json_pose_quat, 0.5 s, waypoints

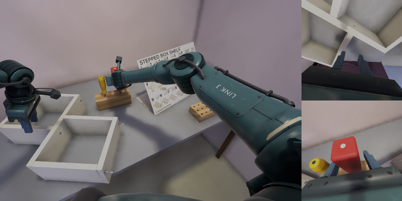R 768 -102 156, 85 -3 -53, -4 -100 0, 70. L 563 248 175, 4 30 -95, -99 15 0, 40. Base. Head -22 42. Camera 107 -31 577, 69 -28 -67, -37 -93 0
{"right": {"position": [0.768, -0.102, 0.156], "rotation": [0.009, 0.875, -0.016, 0.484], "gripper": 0.070}, "left": {"position": [0.563, 0.248, 0.175], "rotation": [0.116, -0.644, 0.749, 0.100], "gripper": 0.040}, "base": [0.000, 0.000, 0.000], "head": [-0.382, 0.733]}

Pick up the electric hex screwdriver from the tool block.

{"right": {"gripper": 0.032}}
